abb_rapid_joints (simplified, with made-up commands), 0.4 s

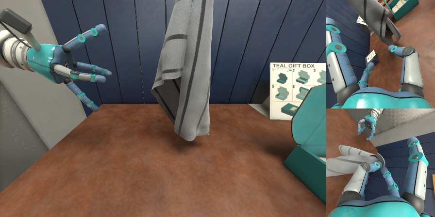R joints 71 57 -30 114 101 -62 69, 442 -79 485, 28 83 -48, 94 -12 33, 0, tips 0 -5 122, 75 0 122, 0 6 122, -76 0 122. L joints 101 71 -127 114 -135 -32 -53, 441 146 267, 19 -93 -32, -98 -20 0, 50, tips 0 31 123, 96 0 108, 0 -31 123, -96 0 108. Torso joints 500. Base. Head 0 28. Camera 168 0 322, 88 0 -47, 0 -100 0
T_ROB_R: MoveAbsJ [70.8,57.0,-29.8,113.9,100.5,-61.7,69.2], v10, fine, tool0;
T_ROB_R: g_MoveTo 0.0;
T_ROB_R: Set_thumb [0.0,-5.2,121.9];
T_ROB_R: Set_index [75.3,0.0,121.7];
T_ROB_R: Set_middle [0.0,5.6,122.1];
T_ROB_R: Set_ring [-75.5,0.0,122.0];
T_ROB_L: MoveAbsJ [100.9,71.0,-126.6,113.5,-134.6,-32.2,-53.1], v10, fine, tool0;
T_ROB_L: g_MoveTo 49.5;
T_ROB_L: Set_thumb [0.0,31.4,123.4];
T_ROB_L: Set_index [96.5,0.0,108.2];
T_ROB_L: Set_middle [0.0,-31.5,123.0];
T_ROB_L: Set_ring [-96.2,0.0,108.4];
Set_torso [500.2];
Set_base [0.0,0.0,0.0];
Set_head [0.1,28.0];

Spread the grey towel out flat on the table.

T_ROB_R: MoveAbsJ [69.8,56.8,-29.3,113.6,101.2,-60.6,70.6], v10, fine, tool0;
T_ROB_R: Set_thumb [0.0,9.3,112.9];
T_ROB_R: Set_index [75.7,0.0,122.1];
T_ROB_R: Set_middle [0.0,-15.7,107.8];
T_ROB_R: Set_ring [-75.2,0.0,122.1];
T_ROB_L: MoveAbsJ [100.8,70.9,-126.5,112.9,-134.8,-33.3,-52.6], v10, fine, tool0;
T_ROB_L: Set_thumb [0.0,31.5,123.4];
T_ROB_L: Set_index [95.5,0.0,108.6];
T_ROB_L: Set_middle [0.0,-31.2,123.0];
T_ROB_L: Set_ring [-95.5,0.0,109.1];
Set_head [0.1,28.1];
